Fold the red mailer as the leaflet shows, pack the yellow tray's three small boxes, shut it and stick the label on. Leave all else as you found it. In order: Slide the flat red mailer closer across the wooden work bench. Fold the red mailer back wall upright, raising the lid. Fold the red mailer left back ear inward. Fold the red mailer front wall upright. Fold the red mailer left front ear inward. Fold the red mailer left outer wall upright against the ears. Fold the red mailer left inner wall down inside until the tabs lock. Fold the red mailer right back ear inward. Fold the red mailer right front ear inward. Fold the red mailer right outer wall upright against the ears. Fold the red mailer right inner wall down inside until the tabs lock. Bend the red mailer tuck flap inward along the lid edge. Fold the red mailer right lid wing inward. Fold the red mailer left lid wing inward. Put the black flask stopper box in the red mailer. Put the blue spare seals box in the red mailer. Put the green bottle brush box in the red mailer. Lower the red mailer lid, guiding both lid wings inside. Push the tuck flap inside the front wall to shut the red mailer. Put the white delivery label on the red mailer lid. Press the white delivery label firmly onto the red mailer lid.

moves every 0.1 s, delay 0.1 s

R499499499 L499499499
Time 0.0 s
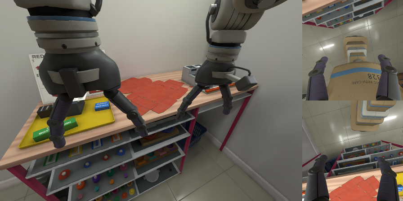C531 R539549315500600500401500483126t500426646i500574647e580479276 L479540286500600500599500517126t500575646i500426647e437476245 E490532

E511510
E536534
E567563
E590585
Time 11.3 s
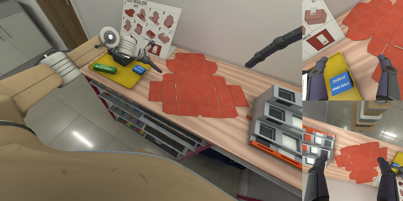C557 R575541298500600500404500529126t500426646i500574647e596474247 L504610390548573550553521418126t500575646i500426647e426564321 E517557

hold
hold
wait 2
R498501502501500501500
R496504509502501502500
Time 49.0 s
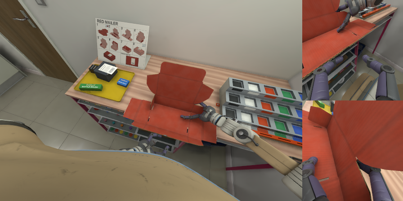C557 R561649342443534575564460566070t500408634i500494630e606590244 L518650287573553543551499414049t500533646i500468646e411602252 E517557

L527485514498500505500
L524487520498501505500
L518491525498501505500
L513497530497501505500i500498501
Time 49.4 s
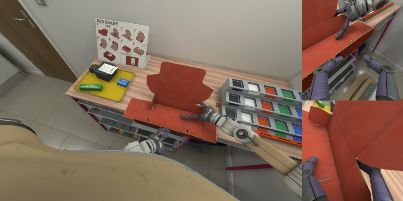C557 R561649342443533575564460566070t500408634i500494630e606590244 L528645292570559541551500414048t500533646i500469646e421606255 E517557

L510502530497500504500i500496501
L508506527498500503500
L505506519499500503500i500494501
L502504511i500493501
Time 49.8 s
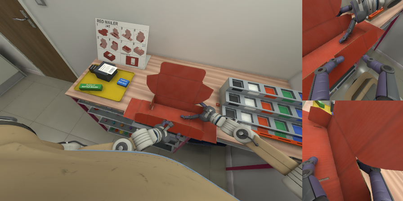C557 R561649342443533575564461566070t500408634i500494630e606590244 L532646303566564539551500414046t500533646i500471646e428606262 E517557

Li500492502
Li500491502
Li500490502
hold
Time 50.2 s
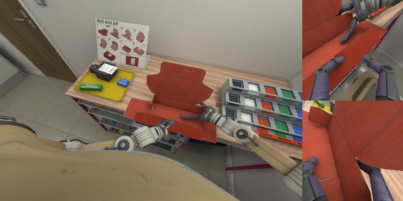C557 R561649342443533575564461566070t500408634i500494630e606590244 L532647303566565539551501414046t500533646i500470646e429606264 E517557

L498501504500501500500i500490501
Li500490501
Li500489501
hold
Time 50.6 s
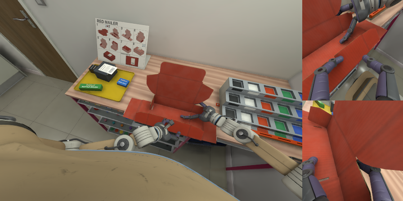C557 R561649342443533575564461566070t500408634i500494630e606590244 L532647304566565538550501413048t500533646i500469646e429606264 E517557

hold
hold
L484496493501500498500i500490501
L468492486501501496500e462495492
